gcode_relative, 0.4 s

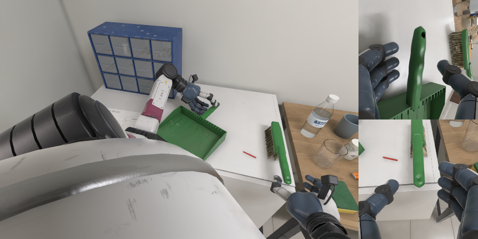R 514 118 874, 61 62 -50, 71 -70 0, 57, tips 0 -38 145, 23 37 146, 0 37 146, -23 37 146. L 544 535 842, 62 -50 -60, 17 -66 73, 56, tips 0 38 145, 23 -36 146, 0 -36 146, -23 -36 146. Camera 120 71 1348, 36 63 -69, 86 -50 0

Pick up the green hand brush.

T1 G91 G1 X11.8 Y11.6 Z-21.0 A0.0 B0.0 C0.0 S57.8
T2 G91 G1 X3.3 Y-8.8 Z-10.5 A0.0 B0.0 C0.0 S56.1
